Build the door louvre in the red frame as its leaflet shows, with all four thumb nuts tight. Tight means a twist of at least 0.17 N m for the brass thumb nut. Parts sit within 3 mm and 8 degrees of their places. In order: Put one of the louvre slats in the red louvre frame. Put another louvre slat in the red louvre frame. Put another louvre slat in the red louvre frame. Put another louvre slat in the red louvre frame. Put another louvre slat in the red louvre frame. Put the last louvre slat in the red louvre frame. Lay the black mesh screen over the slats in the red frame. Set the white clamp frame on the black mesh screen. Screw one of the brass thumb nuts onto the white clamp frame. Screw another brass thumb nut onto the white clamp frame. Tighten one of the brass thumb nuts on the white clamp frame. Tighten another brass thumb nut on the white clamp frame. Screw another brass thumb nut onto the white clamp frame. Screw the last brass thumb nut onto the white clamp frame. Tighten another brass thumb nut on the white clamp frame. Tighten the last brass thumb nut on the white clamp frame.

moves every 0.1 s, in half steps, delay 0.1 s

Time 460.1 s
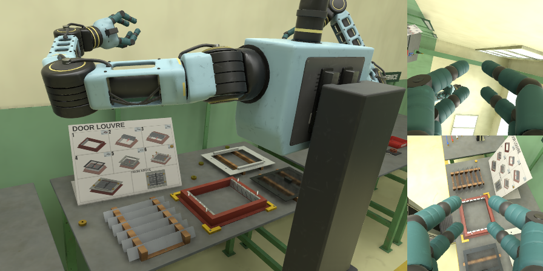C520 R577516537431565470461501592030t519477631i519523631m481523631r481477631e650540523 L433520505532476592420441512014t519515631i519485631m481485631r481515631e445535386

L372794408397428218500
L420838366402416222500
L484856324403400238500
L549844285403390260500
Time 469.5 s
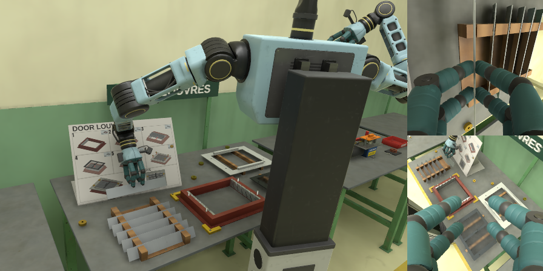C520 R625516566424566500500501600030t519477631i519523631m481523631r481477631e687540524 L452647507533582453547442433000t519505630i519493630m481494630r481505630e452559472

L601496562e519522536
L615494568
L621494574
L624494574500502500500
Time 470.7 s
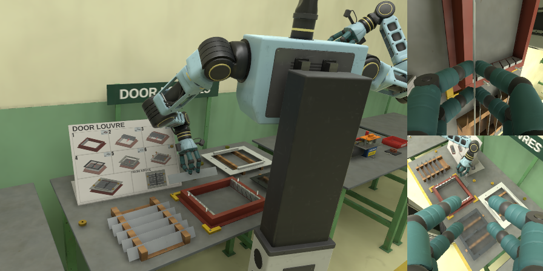C520 R625516566424566500500501600030t519477631i519523631m481523631r481477631e687540524 L506646540533580450546440435000t519505630i519493630m481494630r481505630e474573499

L568520520
L545530499
L526530488
L512524485
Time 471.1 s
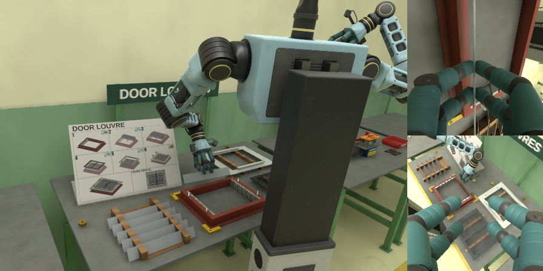C520 R625516566424565500500501600030t519477631i519523631m481523631r481477631e687540524 L517649543532580449546440435000t519505630i519493630m481494630r481505630e481575503

L505514489
hold
L501502497t500482490i500529480r500475484
hold
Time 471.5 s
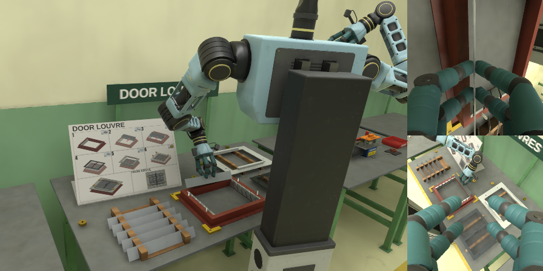C520 R625516566424565500500501600030t519477631i519523631m481523631r481477631e687540524 L518652542532580449546440435000t519505630i519493630m481494630r481506630e482576503

hold
L498498497
Lt500484492i500526483m500525485r500478487
L498500494504500502500t500488494i500521487m500520488r500483491e491496497
L500502493507500503500t500490496i500517490m500516491r500487494
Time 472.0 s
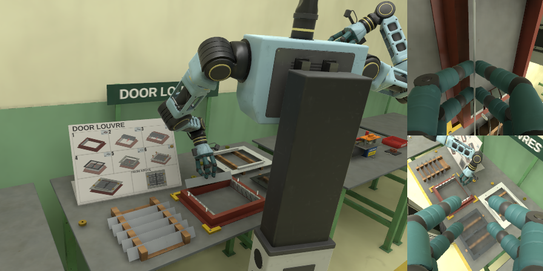C520 R625516566424565500500501600030t519477631i519523631m481523631r481477631e687540524 L518652542532580450546440434000t519505631i519493630m481494630r481506630e481576502

L503504493507500503500t500492497i500515492m500513493r500490495
L504506492t500494497i500513493m500511494r500492496
L506508494t500494498i500511495m500509496r500493497
L508510494t500495498i500510495m500508496r500494497
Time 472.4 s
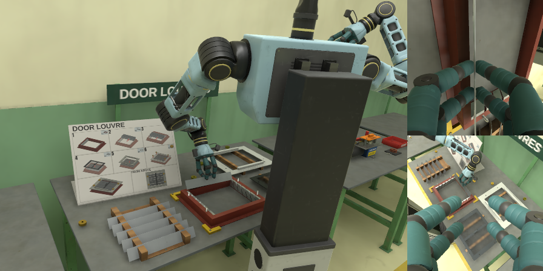C520 R625516566424565500500501600030t519477631i519523631m481523631r481477631e687540524 L519653541531582452547443433000t519506631i519493630m481493630r481507630e480576501

L509514492502498499500i500509496m500507497r500494498
L508516487505496497500t500495498r500495498
L503514486509496499500t500496498i500508496m500507497
L501508487514498503500m500506497r500496498
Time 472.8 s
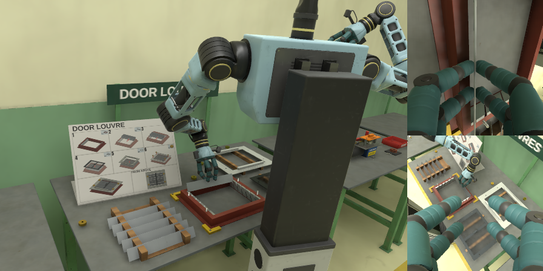C520 R625516566424565500500501600030t519477631i519523631m481523631r481477631e687540524 L520655540532582453547443432000t519506631i519493631m481493630r481507630e480577499

L501504490522498512500i500507496
L502502492529498519500
L503502491535498524500i500507497
L503502491539500527500t500496499r500496499
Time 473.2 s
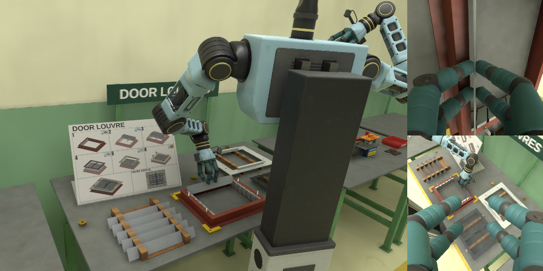C520 R625516566424565500500501600030t519477631i519523631m481523631r481477631e687540524 L520656539527589464551455427000t519506631i519492630m481493630r481507630e476577494

L504502488543500529500
L505502489543500529500
L505502489539500527500
L504502492535500524500t500497499i500506497m500505498r500497499
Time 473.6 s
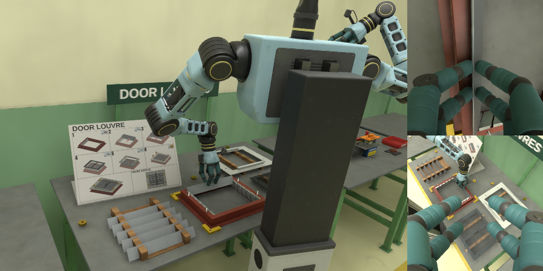C520 R625516566424565500500501600030t519477631i519523631m481523631r481477631e687540524 L521657538512598485556481419000t519507631i519492631m481492630r481507631e471577487

L503502493528500517500t500499499i500502499m500502499r500499499
L501502497520500513500t500501500i500499500m500499500r500501500
Lt500503500i500497500m500497500r500503500
L499502498t500505500i500496499m500496499r500505500
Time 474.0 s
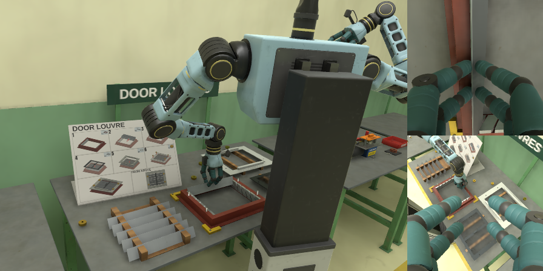C520 R625516566424565500500501600030t519477631i519523631m481523631r481477631e687540524 L521657538503600500557498418002t519508631i519490631m481491631r481508631e471577484

Lm500496500
Li500499500r500502500
Lm500497500
Li500501500
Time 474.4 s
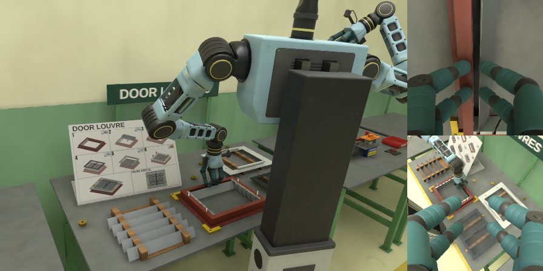C520 R625516566424565500500501600030t519477631i519523631m481523631r481477631e687540524 L521657538502600501557500418009t519512631i519487631m481487630r481512631e471578484

L499498498m500497501
L495490503m500499501
L490478507t500503500i500498500m500497501r500502500
L481456503m500499500e475480502
L470440494e462470494
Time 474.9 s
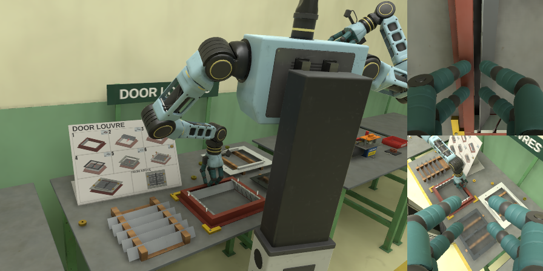C520 R625516566424565500500501600030t519477631i519523631m481523631r481477631e687540524 L520655539502600501557500418012t519514631i519486631m481485631r481514631e469576484

L450440475495500496500r500501500
L431454454488500493500
L408476434481500489500
L393494422476500485500
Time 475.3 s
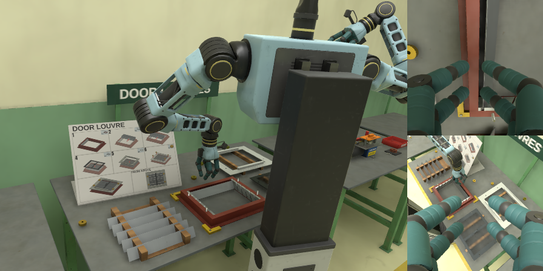C520 R625516566424565500500501600030t519477631i519523631m481523631r481477631e687540524 L513647535504600499557497418014t519515631i519485631m481485631r481514631e461570479

L385506413473500482500
L382510413472500480500
L381512411471498481500
L380512414472498483500
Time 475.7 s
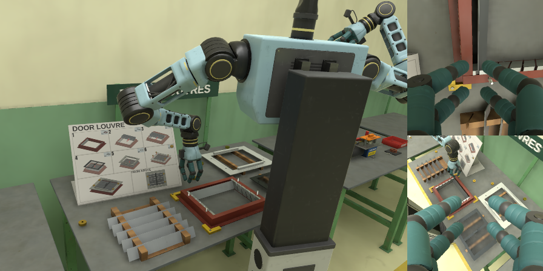C520 R625516566424565500500501600030t519477631i519523631m481523631r481477631e687540524 L493648520514597483555477420014t519515631i519485631m481485631r481514631e452560470

L382512413472500483500
L382512413473500482500
L381512411472500480500
L382512413473500482500
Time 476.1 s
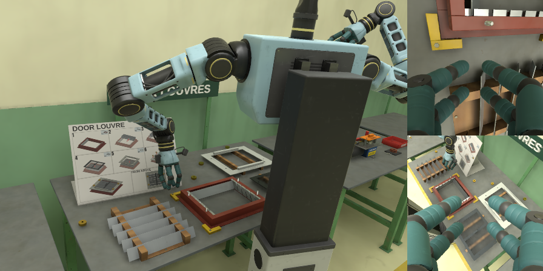C520 R625516566424565500500501600030t519477631i519523631m481523631r481477631e687540524 L475650506524592468552460425014t519515631i519485631m481485631r481514631e449553464

L390514417475500483500
L404516420476500485500
L425522430481500489500
L449528441484500491500
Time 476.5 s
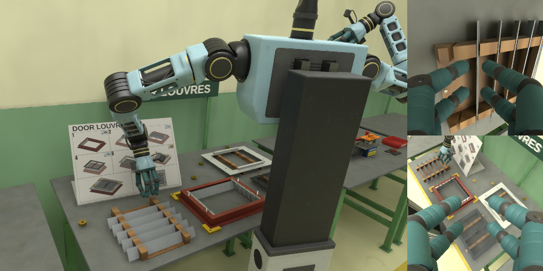C520 R625516566424565500500501600030t519477631i519523631m481523631r481477631e687540524 L458652494532584457548446431014t519515631i519485631m481485631r481514631e448553463

L476534453
L496538462
L509538470
L513534477
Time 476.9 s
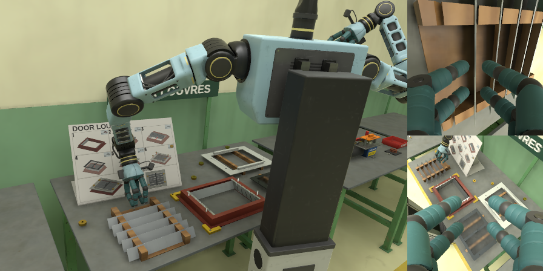C520 R625516566424565500500501600030t519477631i519523631m481523631r481477631e687540524 L456658487534581453547442433014t519515631i519485631m481485631r481514631e450556464

L511526483
L508518487
L504510492500500500500
hold
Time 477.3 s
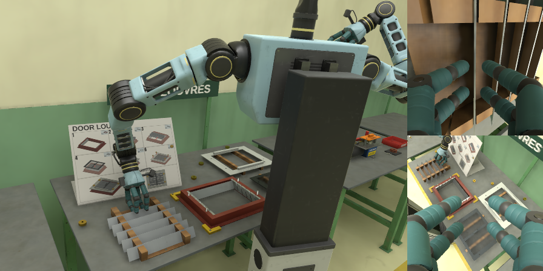C520 R625516566424565500500501600030t519477631i519523631m481523631r481477631e687540524 L457661485534582453547442433014t519515631i519485631m481485631r481514631e451558464

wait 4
L502500499
hold
hold
Lt500494499i500504500m500504500r500496500
L500500500t500494499
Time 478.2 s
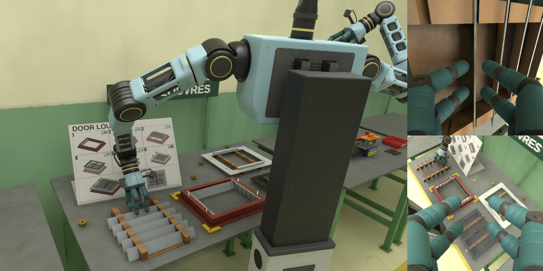C520 R625516566424565500500501600030t519477631i519523631m481523631r481477631e687540524 L457662485534582453547442433009t519512631i519487631m481486631r481513631e451558464

Lt500495500i500504500r500496500
Lt500496500i500504500m500504500r500496500
Lt500496500i500504500m500504500r500496500
Lt500496500i500504500m500504500r500496500
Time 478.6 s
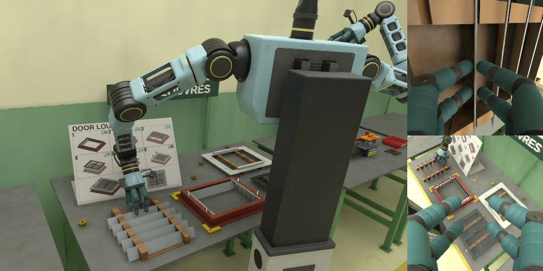C520 R625516566424565500500501600030t519477631i519523631m481523631r481477631e687540524 L457662485534581453547442433001t519508631i519491631m481490631r481509631e451558464

Lt500501500i500504500m500504500r500496500
Li500499500m500504500r500501500
Lt500494498i500507497m500506497r500494497
Lt500486494i500518490m500517491r500482490
Lt500480489i500528482m500526482r500472482
Lt500480488i500528481m500528481r500471481
